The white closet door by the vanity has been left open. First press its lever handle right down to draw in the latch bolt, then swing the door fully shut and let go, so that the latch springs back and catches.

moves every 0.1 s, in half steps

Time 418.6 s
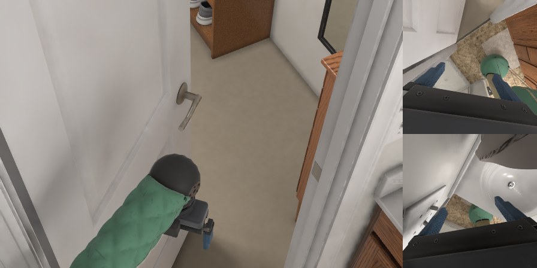C554 R651785462500600500596500471110e731748364 L492787395500600500596500471110e429743285

R501496498 L501496498500500500460
R503496495 L501496510502502508460
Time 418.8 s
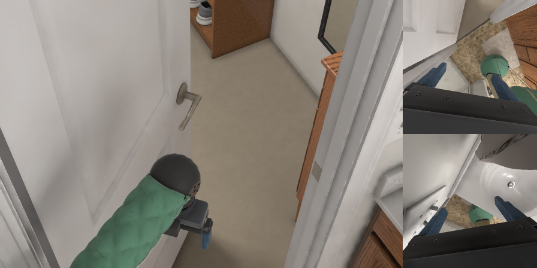C554 R652785462500600500596500471110e731748364 L492787395500600500596500471093e429743285

R506498490 L498498533503506518460
R510498483 L498498556505510528466
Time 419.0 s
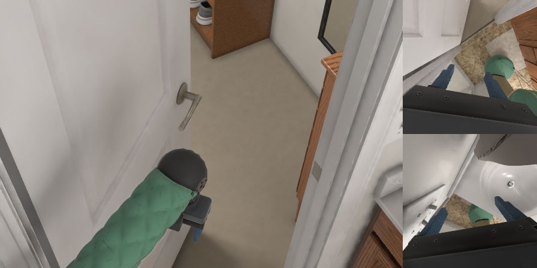C554 R652785461500600500596500471110e732748364 L491787400492600501595508468068e430741289

R515498478 L497498571506510532500
R515496471 L497498577507512535500
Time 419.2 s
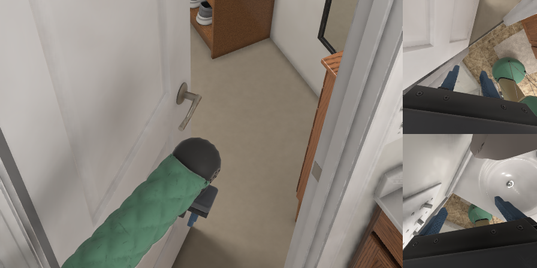C554 R654785459500600500596500471110e734748363 L491788408480598504592520465048e432738298

R516496467 L499498577507512535500
R518496465 L497496579507510535500e546442591
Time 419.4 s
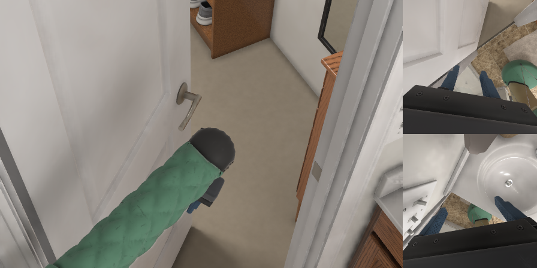C554 R655785455500600500596500471110e736748361 L491788417468594507587532462048e435733306

R516496467 L498496581507510535500
R514496474 L499498587509510537500
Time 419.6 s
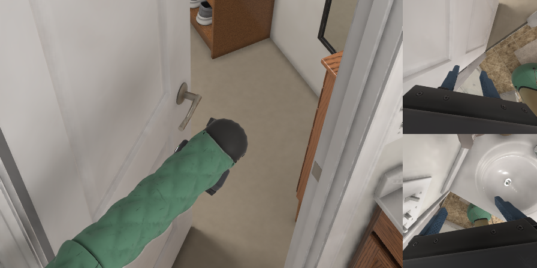C554 R657785452500600500596500471110e739748359 L491788426456589511580544460048e441726314

R510498483 L499500595509510537500
R505498488 L500500599509510537500
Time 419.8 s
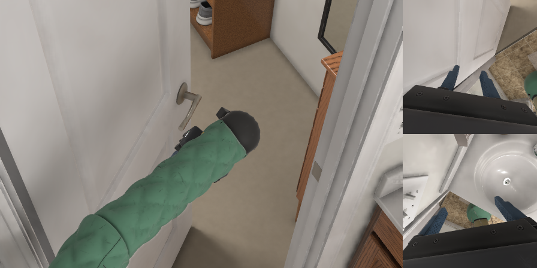C554 R657785451500600500596500471110e741748357 L491788436445582515572555459048e447720323

L501500603509508537500
L505500608511508536500
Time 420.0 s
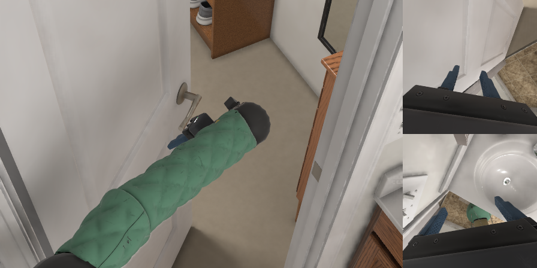C554 R657785451500600500596500471110e741748357 L491789448435574519563566459048e455715333

L507500610511506534500e570490622
R503496495 L509502607510504532500e560510623
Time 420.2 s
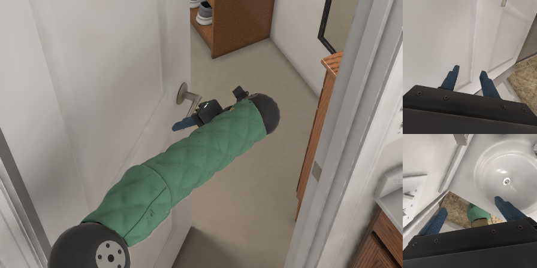C554 R658785451500600500596500471110e741748357 L492789460427565522554574460048e463713344

L507506608512502530500e550530623
L509504609513500528500e561526619
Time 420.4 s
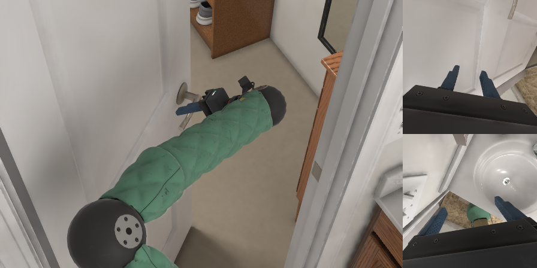C554 R658785451500600500596500471110e741748357 L493790471421556525546581463048e468715355

L511506607514498523500e563532616
L515506606515494517500e558544613
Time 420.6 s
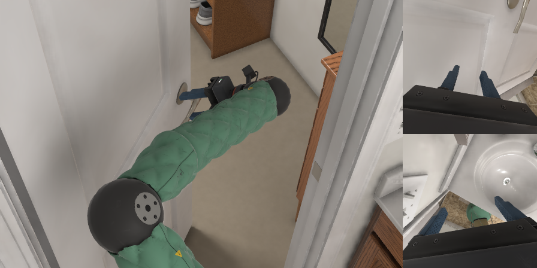C554 R657785451500600500596500471110e741748357 L494791483417549526540586468048e474717366

L514510602517488510500e561548610
L513510592517486504500e550558601
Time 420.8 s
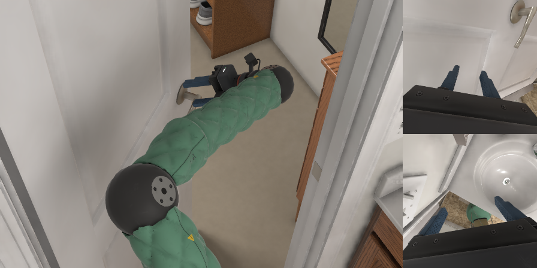C554 R658785451500600500596500471110e741748357 L496793494414545524539589475048e479722376

L513508575516488498500e540556583
L506506548512492497500e532542560
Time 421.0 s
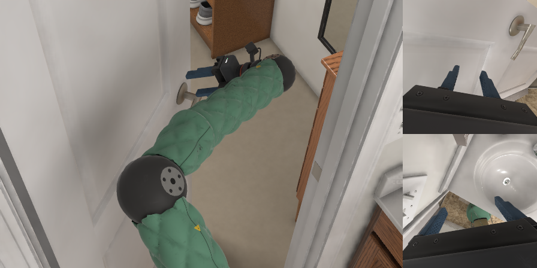C554 R657785451500600500596500471110e741748357 L497795502414545522542589481048e482727383

L505498519506496499500
L504492501
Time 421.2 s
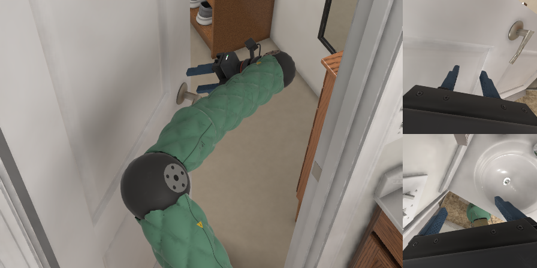C554 R657785451500600500596500471110e741747357 L497795503413545522542589483048e484729385

hold
hold
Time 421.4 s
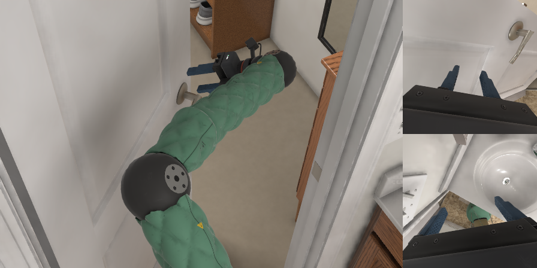C554 R658785450500600500596500471110e742747357 L497794503414545522542589483048e484729385

hold
hold
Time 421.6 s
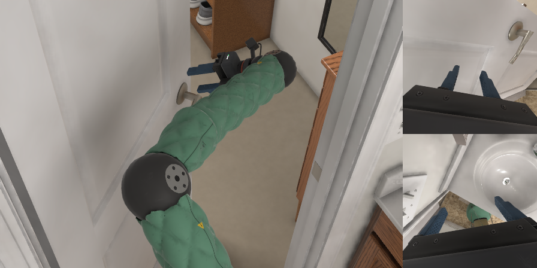C554 R658785451500600500596500471110e741748357 L497795503414545522542589483048e484729386

L499494496
hold
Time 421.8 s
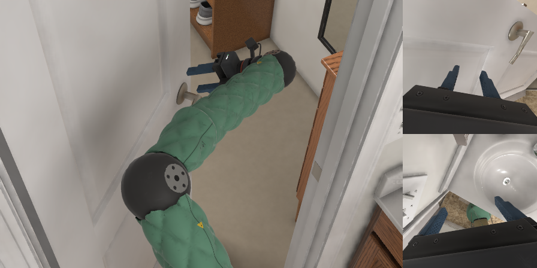C554 R657785451500600500596500471110e741748357 L497795503414545522542589483048e484729386

hold
hold
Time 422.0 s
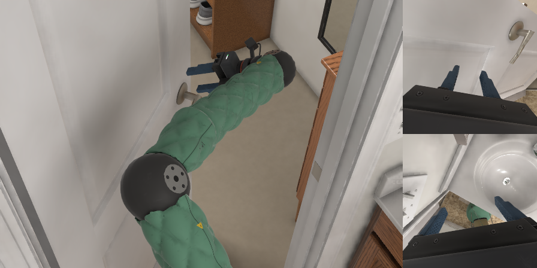C554 R657785451500600500596500471110e741748357 L497794503414545522542589483048e484729385

hold
hold
R501502498 L501500498
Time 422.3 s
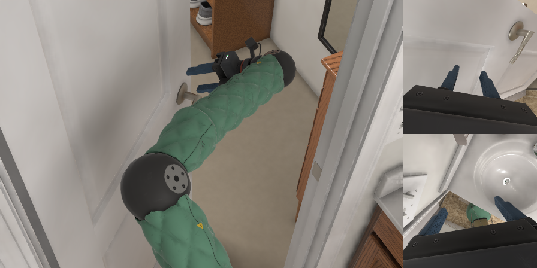C554 R657785451500600500596500471110e741748357 L497795503414545522542589483048e484729385

R501512498e490520511 L501510496e513524517
R503524497e490534511 L501522496e513536517
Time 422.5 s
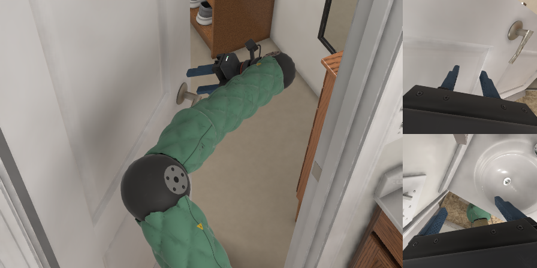C554 R657787451500600500596500471110e741748357 L497797503414545522542589483048e484730386

R501534498e490546511 L501532498e515546517
R501540498e491550513 L501540498e515550519
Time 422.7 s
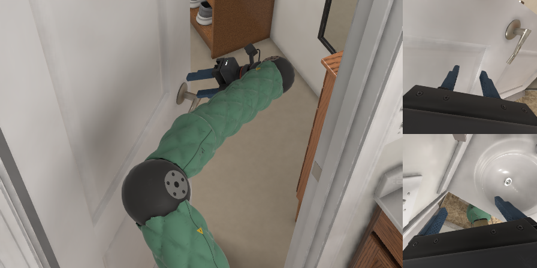C554 R657791451500600500596500471110e741752357 L497801503414545522542589483048e484733386

R501548498e493554512 L501548498e513554519
R501544498e493552512 L501542496e513552517
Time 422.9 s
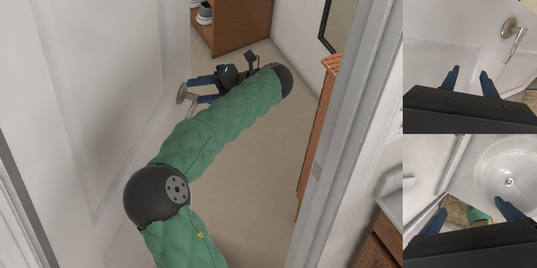C554 R658797451500600500596500471110e742757357 L497807503414545522542589483048e484738386

R501538496e491550513 L503534495e513550517
R501534496e490550511 L501532496e513548517
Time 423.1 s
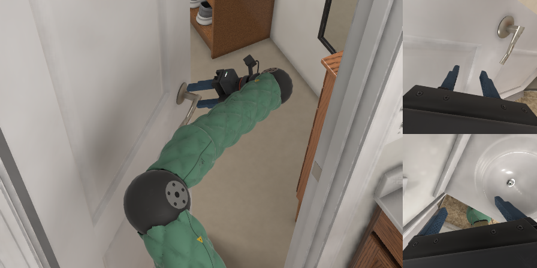C554 R657801451500600500596500471110e742761357 L497810503414545522542589483048e484743386

R501534496e490550511 L501534496e515550517
R501542498e491554513 L501540498e515554517
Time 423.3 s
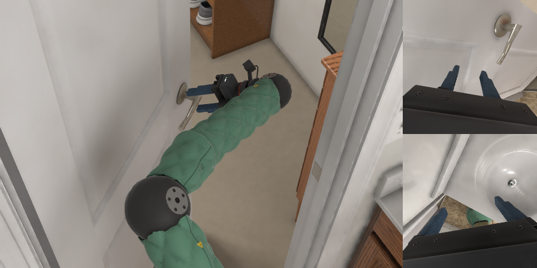C554 R657805451500600500596500471110e742766357 L497815503414545522542589483048e484747386

R501540498e491552513 L501538498e515552517
R501542498e491552513 L501540498e513552517
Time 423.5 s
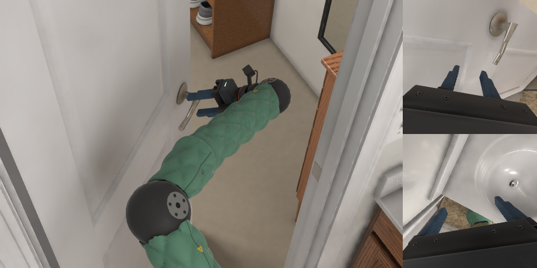C554 R657810451500600500596500471110e742770357 L497820503413545522542589483048e484752386

R501536498e490550511 L501534498e512550515
R501538496e490552511 L501536498e512552515
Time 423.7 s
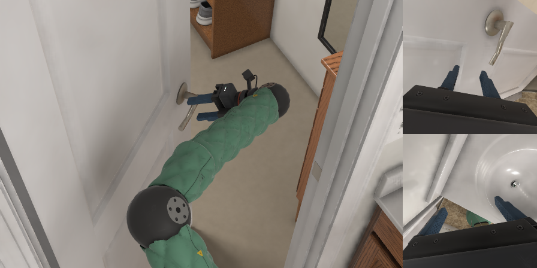C554 R657814451500600500596500471110e742775357 L497824503414545522542589483048e484756386

R501540496e492552510 L501538496e512552515
R501540498e492552510 L501540496e513552517
